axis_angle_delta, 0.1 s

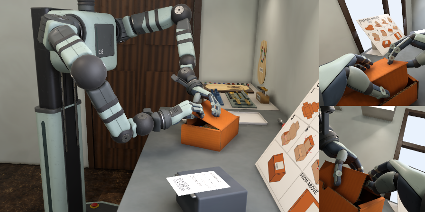R 518 -76 107, 50 75 -43, 61 5 79, 1, tips 13 33 104, 19 45 104, 3 48 102, -10 49 101. L 528 -24 98, 7 -60 -79, -95 19 -23, 71, tips 13 2 105, 18 -81 105, 4 -82 105, -12 -85 102. Base. Camera 737 -1059 390, -33 91 -25, 94 34 1

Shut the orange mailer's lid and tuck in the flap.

right position: -0.1 -0.1 -0.5; rotation: -0.21 -0.49 -0.85 1.8; gripper: 0.0; thumb: 0.2 1.0 -0.3; index: -0.1 -0.3 -0.1; middle: 0.0 -0.4 -0.1; ring: 0.0 -0.1 0.0
left position: 0.0 0.1 -0.2; rotation: 0.21 0.97 -0.07 0.6; gripper: 5.6; thumb: -0.2 -0.5 0.0; index: 0.0 0.0 0.0; middle: 0.0 0.0 0.0; ring: 0.1 1.3 0.1
base: 0.0 0.0 0.0
